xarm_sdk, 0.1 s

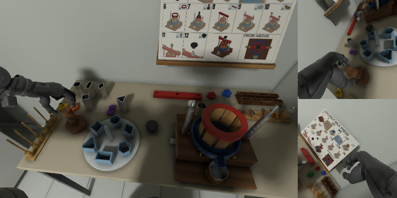R 589 -333 502, 21 15 -97, 79 56 26, 12, tips 14 33 124, 24 60 126, 6 61 125, -10 40 66, -21 39 60. L 342 469 142, -2 0 -100, -84 55 1, 50, tips 15 -15 125, 24 -79 126, 6 -80 125, -10 -40 66, -22 -39 60. Base. Head 18 43. Camera 109 26 578, 64 22 -74, 30 -95 -2
right.set_servo_cartesian([588.6, -333.3, 502.2, 165.1, -0.2, 125.4])
right.set_gripper_position(109)
right.move_thumb(14.5, 33.4, 124.4)
right.move_index(24.0, 60.3, 125.7)
right.move_middle(6.1, 61.0, 124.9)
right.move_ring(-9.7, 40.5, 66.1)
right.move_little(-21.1, 38.8, 59.8)
left.set_servo_cartesian([341.6, 469.1, 142.4, 179.2, -0.4, -123.2])
left.set_gripper_position(442)
left.move_thumb(15.0, -14.5, 124.6)
left.move_index(23.8, -79.3, 125.6)
left.move_middle(6.3, -79.7, 125.4)
left.move_ring(-9.8, -40.2, 65.9)
left.move_little(-21.6, -39.1, 59.6)
base.move(0.0, 0.0, 0.0)
head.move(17.7, 43.4)

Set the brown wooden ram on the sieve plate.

right.set_servo_cartesian([588.4, -333.1, 502.3, 165.1, -0.3, 125.4])
right.move_thumb(14.6, 33.2, 124.4)
right.move_middle(6.1, 61.1, 124.9)
right.move_little(-20.9, 38.8, 59.8)
left.set_servo_cartesian([342.7, 467.8, 142.2, 179.3, -0.4, -123.2])
left.set_gripper_position(440)
left.move_thumb(15.1, -14.4, 124.2)
left.move_index(23.8, -79.5, 125.6)
left.move_middle(6.3, -79.7, 125.0)
left.move_ring(-10.6, -40.2, 66.1)
left.move_little(-21.5, -39.2, 59.6)
base.move(-0.1, 0.1, 0.0)
head.move(17.6, 43.5)
